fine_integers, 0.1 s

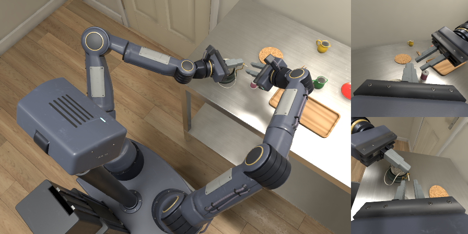R 618 -30 914, 15 80 -58, 95 5 32, 21. L 603 20 922, 87 -43 -25, -44 -90 0, 0. Base. Camera 20 -288 1796, 27 34 -90, 70 -72 -6
61787,-2985,91449,-15431,-19188,-11172,2103,60332,1984,92232,22309,-5216,17240,0,0,0,0

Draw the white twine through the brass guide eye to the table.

61822,-2380,91261,-14835,-20045,-11784,1703,60339,1983,92225,22310,-5215,17238,0,0,0,0
